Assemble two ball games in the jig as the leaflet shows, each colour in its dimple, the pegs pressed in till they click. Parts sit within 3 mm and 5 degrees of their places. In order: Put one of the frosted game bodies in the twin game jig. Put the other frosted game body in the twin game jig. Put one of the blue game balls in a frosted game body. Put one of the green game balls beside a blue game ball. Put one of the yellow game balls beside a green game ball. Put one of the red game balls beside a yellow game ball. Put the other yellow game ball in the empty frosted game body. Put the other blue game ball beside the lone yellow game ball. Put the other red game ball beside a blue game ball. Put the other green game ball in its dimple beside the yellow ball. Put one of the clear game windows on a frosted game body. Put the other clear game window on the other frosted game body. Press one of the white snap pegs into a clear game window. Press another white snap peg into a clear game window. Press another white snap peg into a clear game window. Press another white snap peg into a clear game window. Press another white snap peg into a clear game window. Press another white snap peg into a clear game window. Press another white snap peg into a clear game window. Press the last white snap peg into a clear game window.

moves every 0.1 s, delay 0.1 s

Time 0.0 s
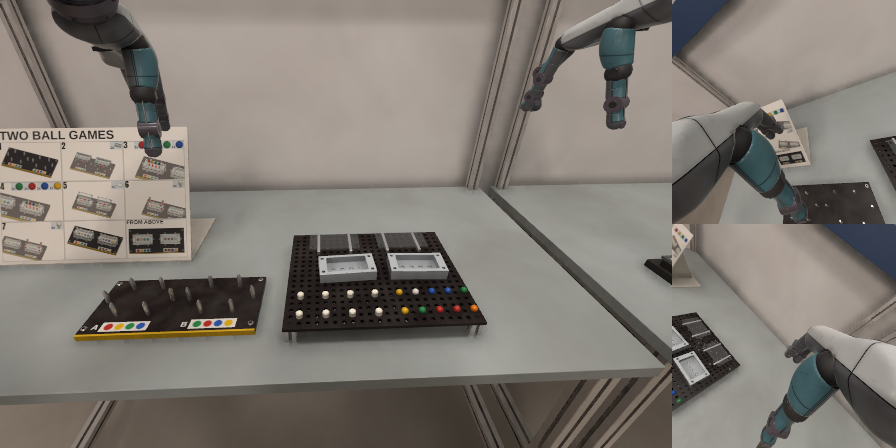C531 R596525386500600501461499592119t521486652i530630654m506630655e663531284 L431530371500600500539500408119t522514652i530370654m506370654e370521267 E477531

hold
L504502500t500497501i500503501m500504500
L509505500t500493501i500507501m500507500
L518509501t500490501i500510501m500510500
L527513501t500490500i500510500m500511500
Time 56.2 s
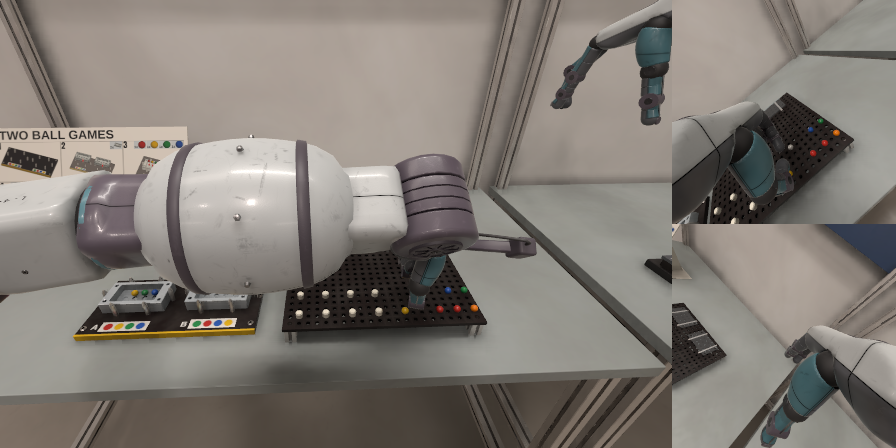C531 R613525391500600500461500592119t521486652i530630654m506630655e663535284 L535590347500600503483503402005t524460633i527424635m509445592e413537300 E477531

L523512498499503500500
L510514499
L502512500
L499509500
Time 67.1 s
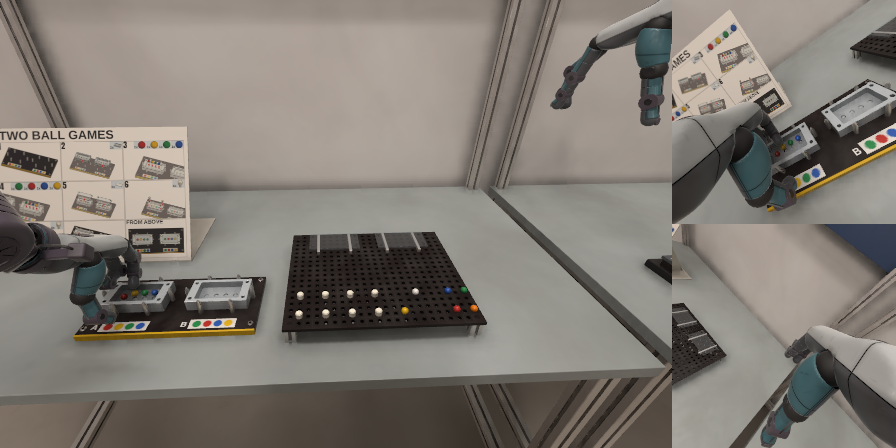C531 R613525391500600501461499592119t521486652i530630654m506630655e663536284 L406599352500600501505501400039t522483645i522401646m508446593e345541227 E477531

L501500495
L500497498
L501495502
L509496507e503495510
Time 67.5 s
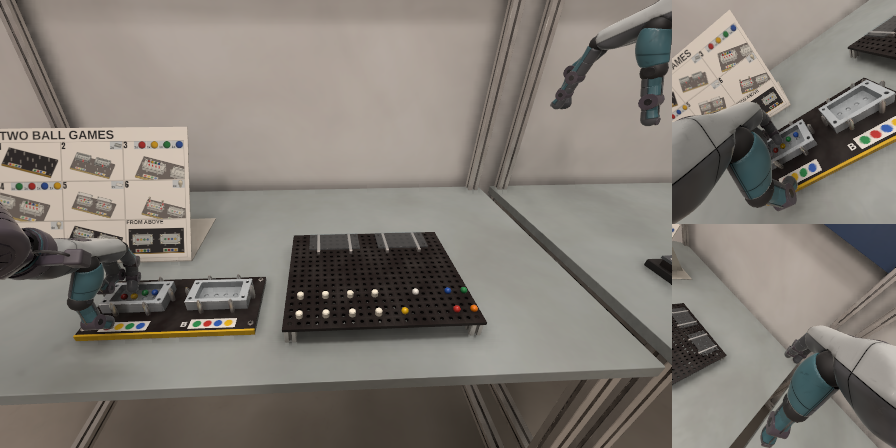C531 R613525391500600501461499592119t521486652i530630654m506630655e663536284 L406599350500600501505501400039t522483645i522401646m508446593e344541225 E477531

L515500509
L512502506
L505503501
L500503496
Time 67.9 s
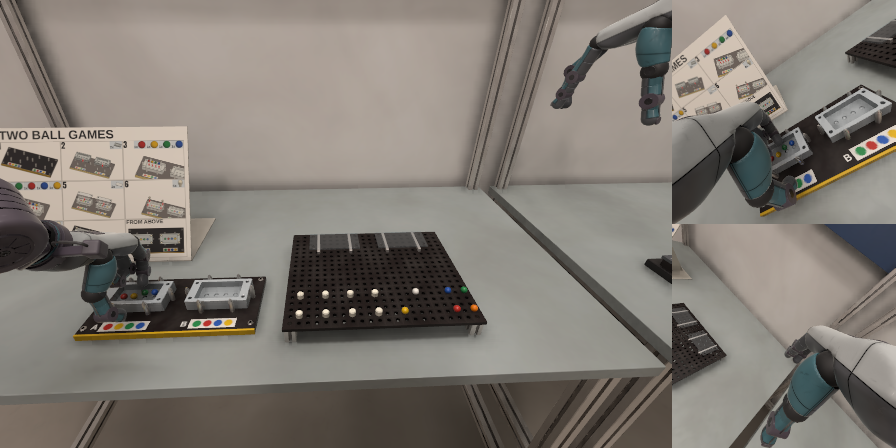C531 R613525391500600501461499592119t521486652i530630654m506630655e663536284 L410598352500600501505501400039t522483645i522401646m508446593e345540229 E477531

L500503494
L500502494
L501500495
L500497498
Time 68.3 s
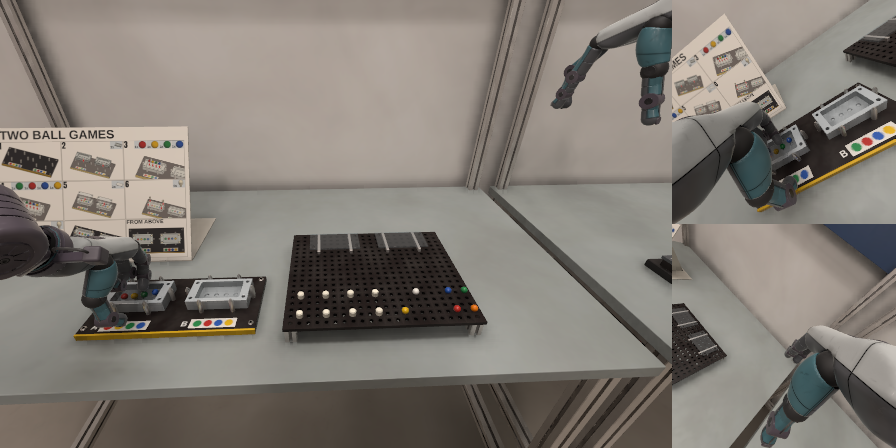C531 R613525391500600501461499592119t521486652i530630654m506630655e663536284 L411599351500600501505501400039t522483645i522401646m508446593e345541228 E477531

L502495502
L509496507
L515500510
L511502506
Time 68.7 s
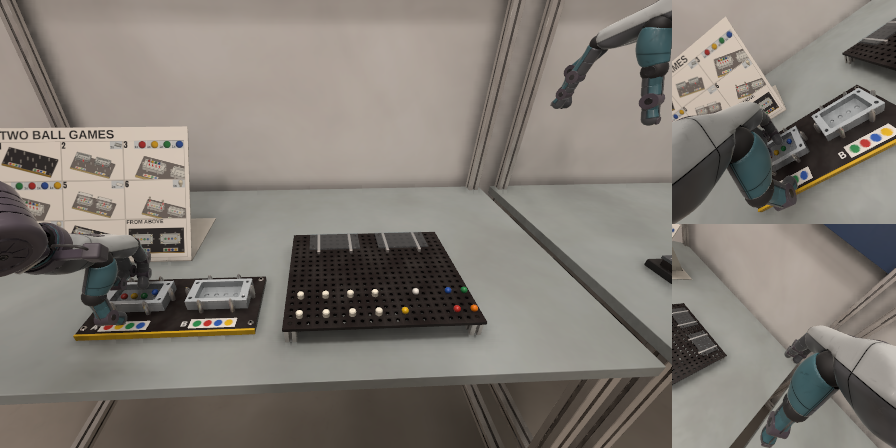C531 R613525391500600501461499592119t521486652i530630654m506630655e663536284 L412597351501600501505501400039t522483645i522401646m508446593e346541230 E477531

L504503501
L500502496
L500502494
L501501494e498497495
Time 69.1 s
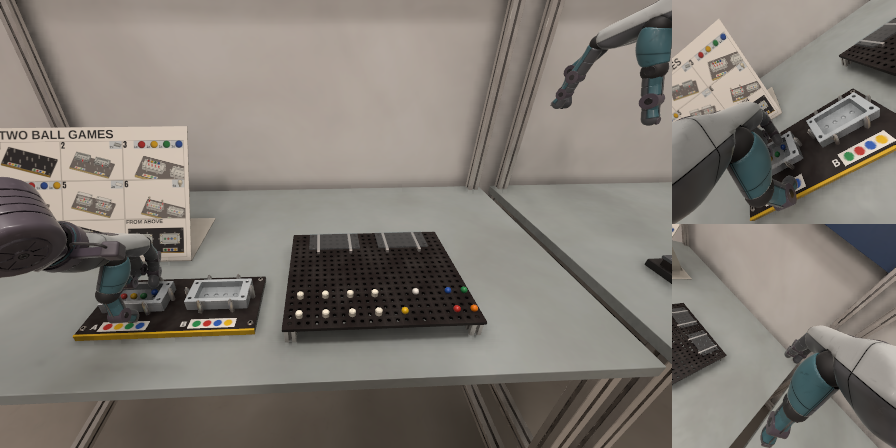C531 R613525391500600501461499592119t521486652i530630654m506630655e663536284 L415598352500600501505501400039t522483645i522401646m508446593e346541231 E477531

L501500495
L501496498
L500492501
L500487502
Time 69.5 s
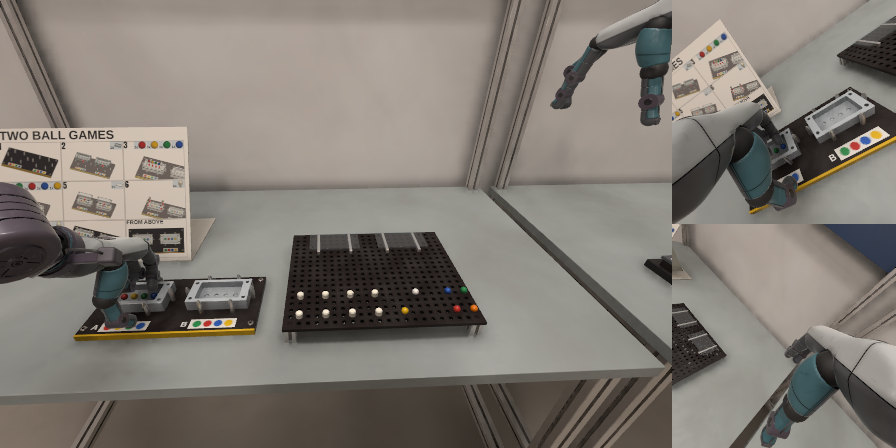C531 R613525391500600501461499592119t521486652i530630654m506630655e663536284 L415598350500600501505501400039t522483645i522401646m508446593e346541230 E477531

L500486501
L500488500
L500492500
hold
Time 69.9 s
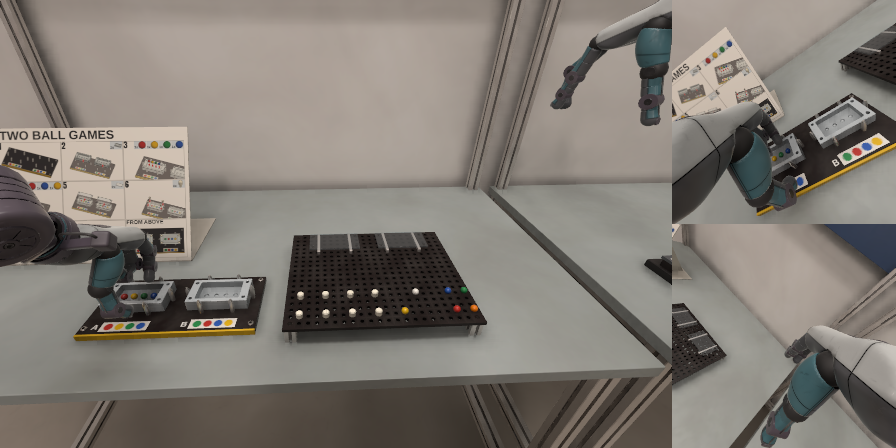C531 R613525391500600501461499592119t521486652i530630654m506630655e663536284 L415593351500600501505501400039t522483645i522401646m508446593e346539231 E477531

hold
Li500501499
L500498500t501496494i501504494
L501495500t502493488i502507489
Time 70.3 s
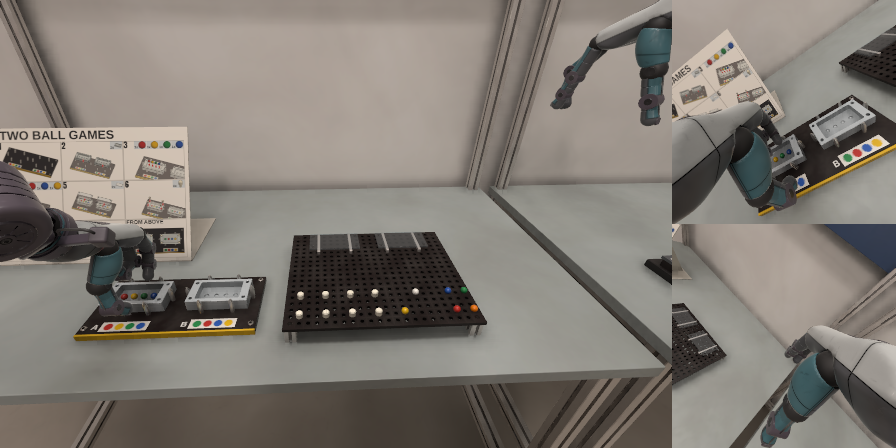C531 R613525391500600501461499592119t521486652i530630654m506630655e663536284 L415592351500600501505501400039t522483645i522402645m508446593e346538231 E477531

L505490500t502491490i502509491
L511488499t501490495i502509496
L525490499t500491498i501510499e506491514
L537494499i501510500e509491521
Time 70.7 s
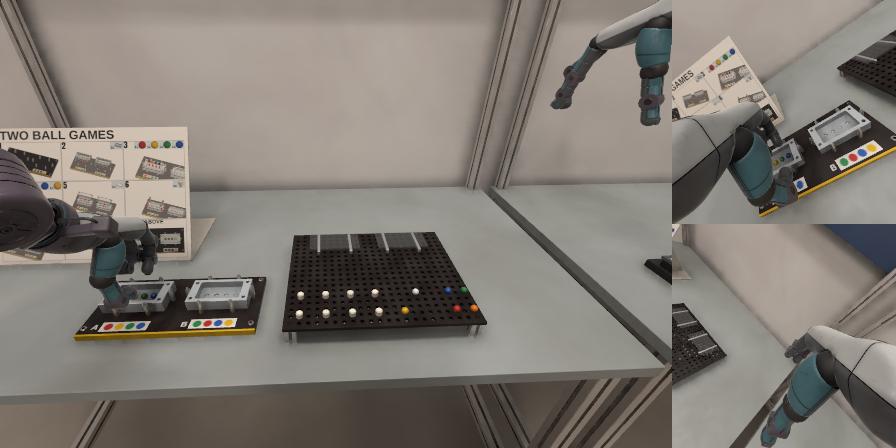C531 R613525391500600501461499592119t521486652i530630654m506630655e663536284 L418588350501600501505501400021t524471634i525413635m508446593e347537232 E477531

L546497499500502500500t501496500i501505500e513495528
L552499499500503500500t501495500i501505500e514497530
L553500498500504500500t500493500i500504500e517499533
L553500498500504500500t500503499i500503499m500500499e518498533
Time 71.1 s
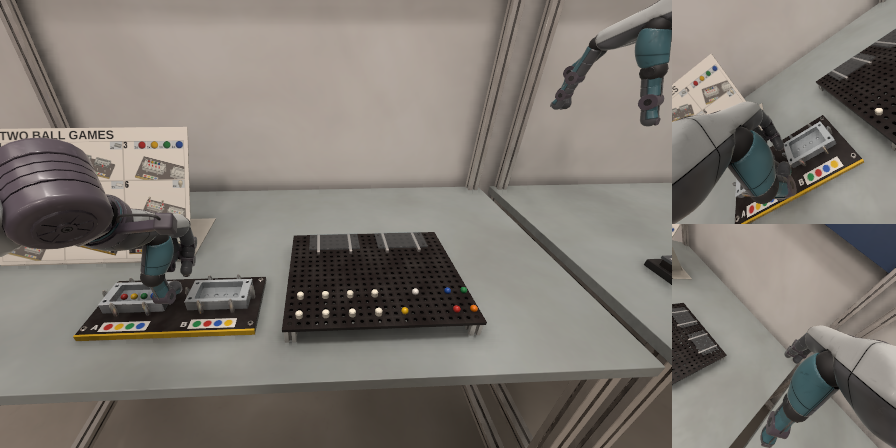C531 R613525391500600501461499592119t521486652i530630654m506630655e663536284 L438587350500600501503501400010t524464633i526421635m508446593e351535242 E477531

L553501498500503500500t500503500i500501500m500499500e520498534
L554499498500503500500t500500501m500500501e524497536
L554500498500504500500t500497500m500500501e523498534
L553500498500504499500t500496500i500501500e526499534
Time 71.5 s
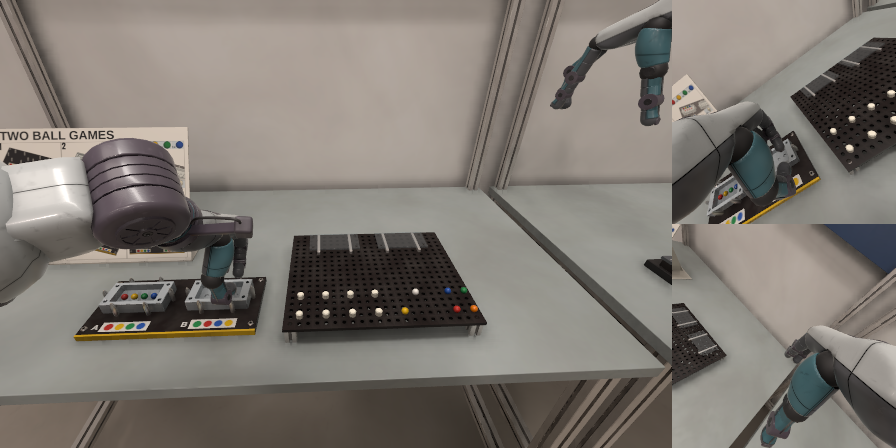C531 R613525391500600501461499592119t521486652i530630654m506630655e663536284 L460587349500600501498501400010t524464634i526423635m508446593e360534257 E477531

L552500498500504499500t500499499m500500499e527499533
L553500498500504500500t500498499i501504499m500500497e530498534
L553500498500503500500t500498500i500501500m500500499e532499534
L553500498501503500500t500499500i500501500e535498533
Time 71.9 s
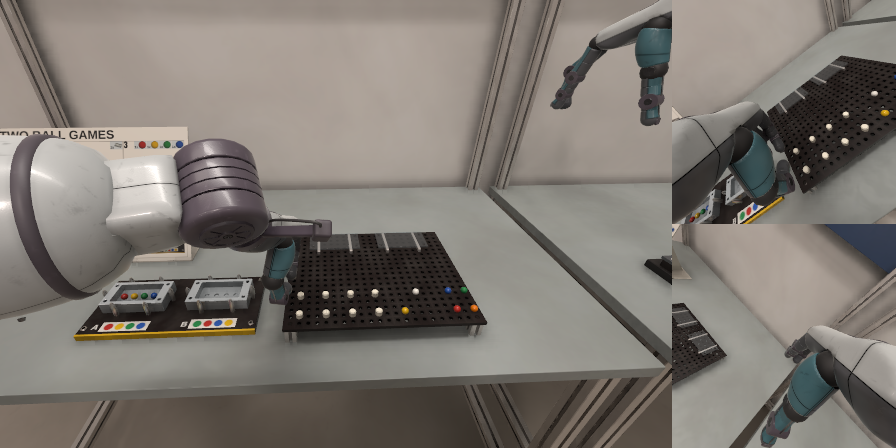C531 R613525391500600501461499592119t521486652i530630654m506630655e663535284 L485587348500600501492501400005t524461633i527426635m508446591e375533275 E477531

L553500498501504500500t500499501i500498501m500500502e536497531
L553500498501504500500e538497530
L553500498500503499500i500499500e540499529
L553500498500504499500e540500527
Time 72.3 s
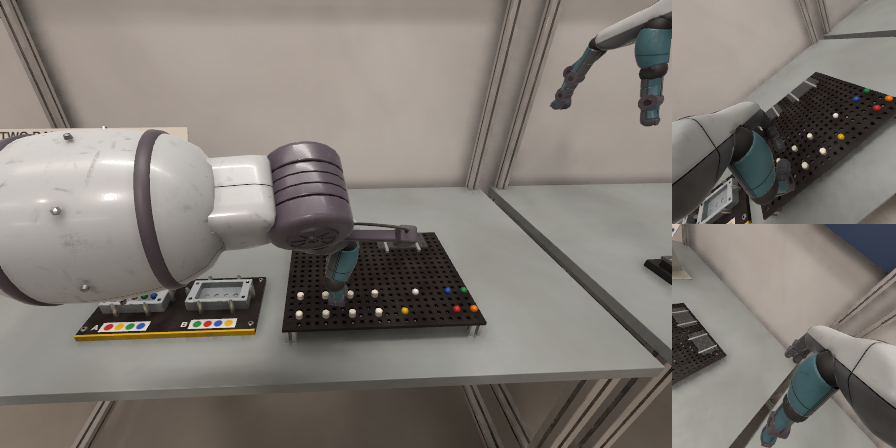C531 R613525391500600501461499592119t521486652i530630654m506630655e663536284 L504588347500600502487502401005t524460634i527424636m508446593e387532285 E477531

L552501498501504500500e540502525
L548504498501504500500e539503522
L536512498500503500500e527506515
L521519499500503499500e515511508
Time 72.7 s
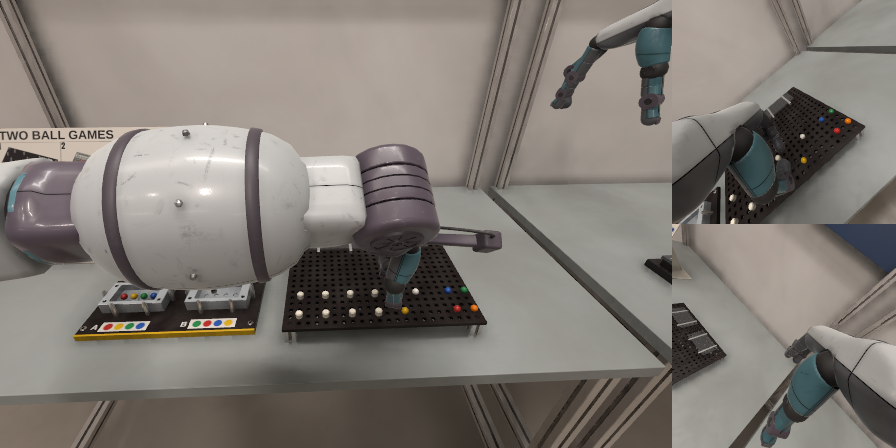C531 R613525391500600501461499592119t521486652i530630654m506630655e663535284 L525589346500600502482502402005t525460634i527424635m508446593e404532295 E477531

L508519500501502499500
L501516500
L499510500
L500506500
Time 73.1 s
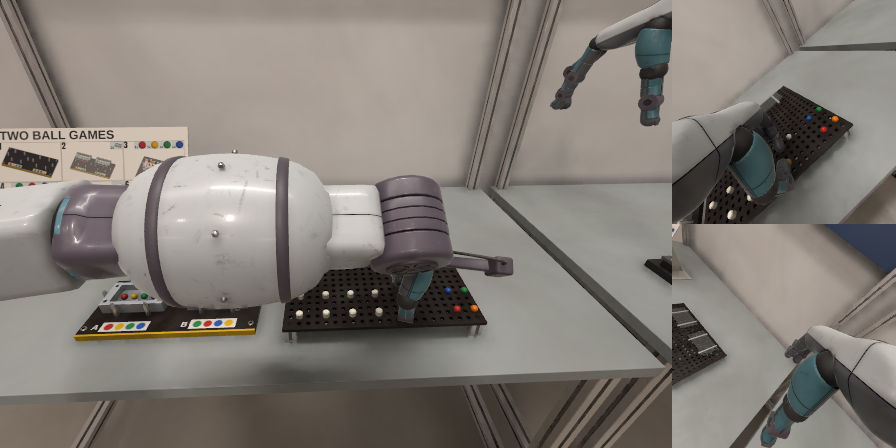C531 R613525391500600501461499592119t521486652i530630654m506630655e663536284 L529596346501600502480502402005t524460634i527424635m508446593e408536298 E477531

L500502500
hold
hold
L500505500
L500511500
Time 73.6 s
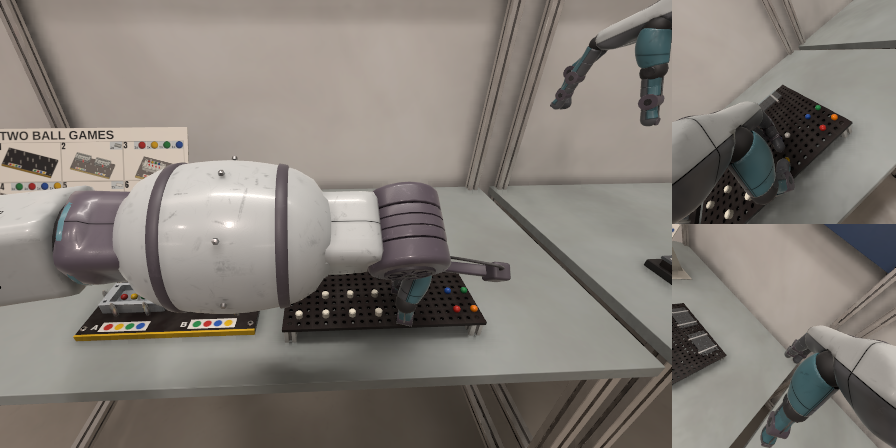C531 R613525391500600501461499592119t521486652i530630654m506630655e663536284 L529597346501600502480502402005t525460634i527424635m508446593e408538298 E477531

L500512500
L500509500
L500505500
hold
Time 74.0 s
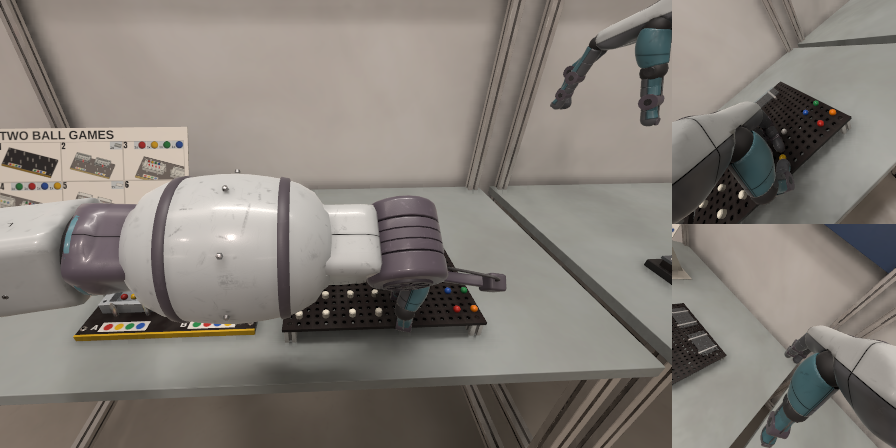C531 R613525391500600501461499592119t521486652i530630654m506630655e663536284 L529601346501600502480502402005t525460634i527424635m508446593e408540298 E477531

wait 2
Lt500498500i500501500
Lt500495500i500505500
hold
Lt499496500i500505500
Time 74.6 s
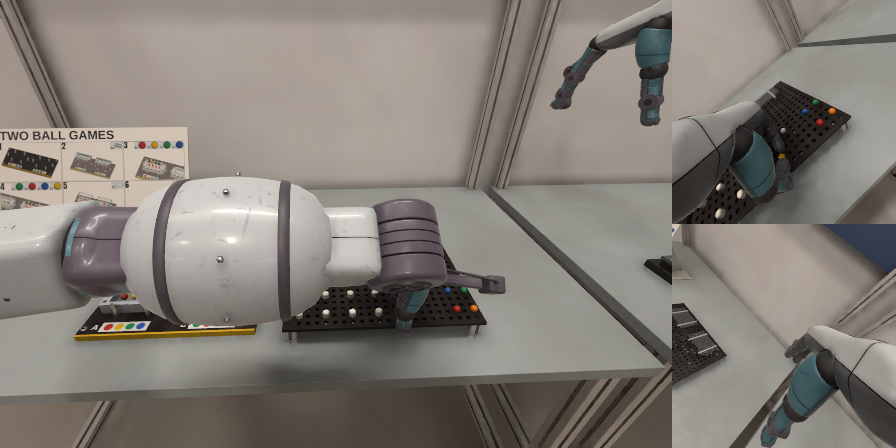C531 R613525391500600501461499592119t521486652i530630654m506630655e663536284 L529601346501600502480502402002t524458633i527426635m508446593e408541298 E477531

Lt500501500i500500501
Lt500499499i500501499m500500498
Lt501498498i501502498m500501496
L500498500
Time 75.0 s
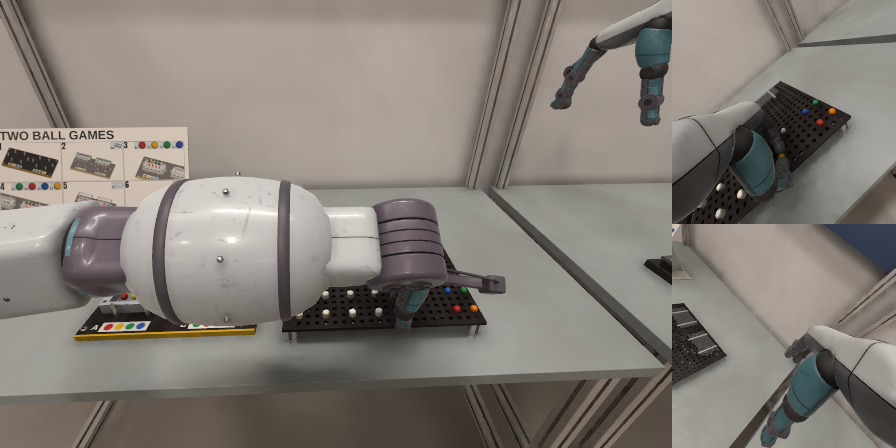C531 R613525391500600501461499592119t521486652i530630654m506630655e663536284 L529601346501600502480502402000t524457634i527428635m508446593e408541298 E477531

L500493500t500497499i500503499m500500496e500492500
L498485500m500500496
L494480501m500500496
L481481504m500500496
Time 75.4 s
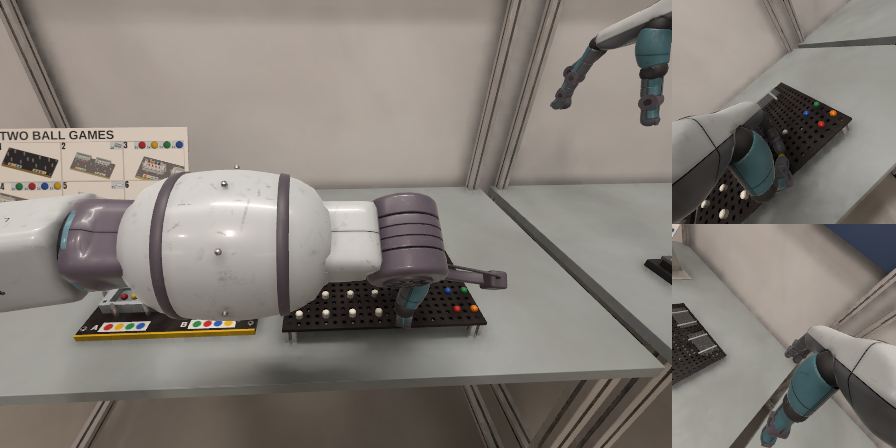C531 R613525391500600501461499592119t521486652i530630654m506630655e663536284 L528599346501600502480502402000t524456633i527429635m509446587e408538297 E477531

L467486508t501497499m500500496e471491485
L456493510500502500500e462495479
L451497510501503500500m500499498e457500474
L449500510502504499500e455504470
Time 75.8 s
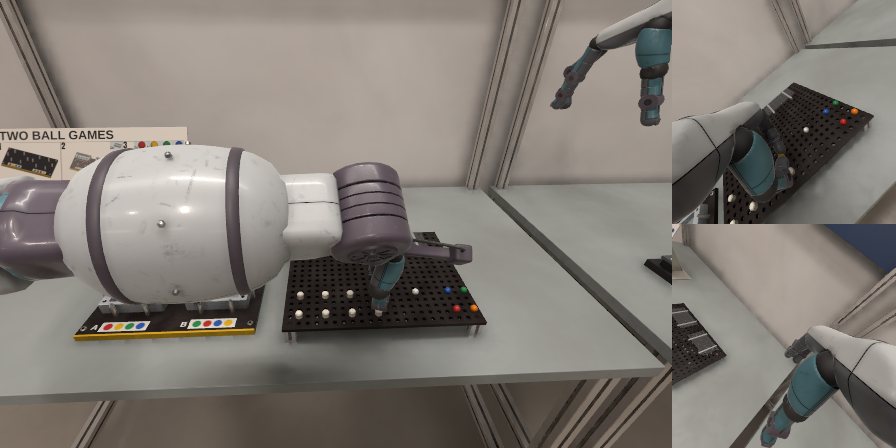C531 R613525391500600501461499592119t521486652i530630654m506630655e663536284 L517592349501600503479503402000t524456633i527429635m509446582e397535292 E477531

L449500511502504499500e458504469
L449501511502503499500e460504468
L449500511502503499500e464503468
L449501510502503500500e465504467
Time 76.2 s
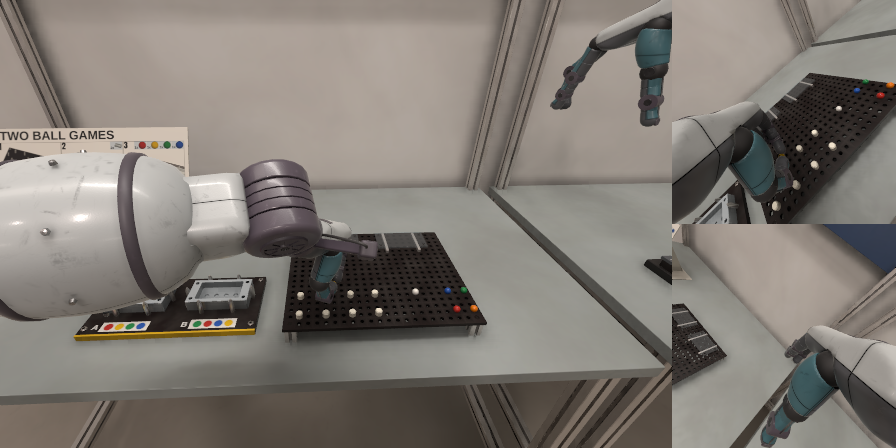C531 R613525391500600501461499592119t521486652i530630654m506630655e663536284 L495592353502600506474506404000t524456633i527429635m509445581e380536279 E477531

L449500511502504500500e468503467
L449500511502503499500e472503468
L449500511502503499500e474503468
L449501511502503499500e475503468
